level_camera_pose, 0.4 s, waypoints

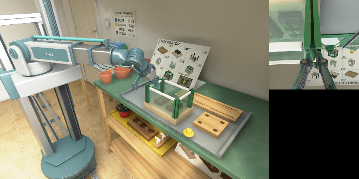R 99 389 736, 46 78 42, -66 -1 75, 6. Base. Camera 1343, -2 49 87, 100 4 0
R525597434546578542434499575006 B500500500

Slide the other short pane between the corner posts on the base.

R525597434546578542434499575025
